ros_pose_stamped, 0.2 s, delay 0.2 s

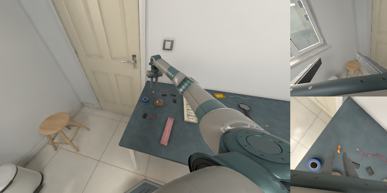R 756 -465 76, 2 0 -100, -21 -98 0, 29. L 398 513 556, 91 27 -31, 25 -96 -11, 128. Base. Head -28 42. Camera 130 -40 634, 65 -35 -67, -47 -88 0
right_pose: {position: {x: 0.7558, y: -0.4645, z: 0.0756}, orientation: {x: -0.994, y: 0.108, z: -0.010, w: 0.001}}
right_gripper: {position: 0.0291}
left_pose: {position: {x: 0.3978, y: 0.5133, z: 0.5556}, orientation: {x: -0.805, y: -0.070, z: -0.577, w: 0.119}}
left_gripper: {position: 0.1280}
base: {forward: 0.0000, left: 0.0000, turn_left: 0.000}
head: {pan: -0.489, tilt: 0.735}

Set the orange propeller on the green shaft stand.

right_pose: {position: {x: 0.7600, y: -0.4673, z: 0.0575}, orientation: {x: -0.994, y: 0.106, z: 0.000, w: -0.002}}
left_pose: {position: {x: 0.3972, y: 0.5131, z: 0.5559}, orientation: {x: -0.805, y: -0.071, z: -0.577, w: 0.118}}
base: {forward: 0.0000, left: 0.0000, turn_left: 0.001}
head: {pan: -0.487, tilt: 0.734}
